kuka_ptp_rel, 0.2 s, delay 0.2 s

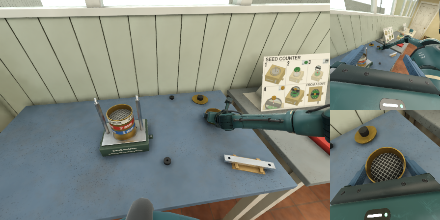R joints 76 46 -113 78 13 -41 -76, 643 -354 26, 78 -20 -59, -26 -96 -2, 99. L joints 18 54 60 134 -48 87 1, 239 271 491, 50 -85 -16, -86 -50 -3, 110. Torso joints 459. Base. Head -8 40. Camera 113 -12 547, 76 -11 -64, -14 -99 0

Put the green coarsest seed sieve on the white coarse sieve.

R: PTP_REL {A1 1.98, A2 1.49, A3 0.02, A4 4.06, A5 1.46, A6 -2.48, A7 -1.42}
R: GRIP(85.0)
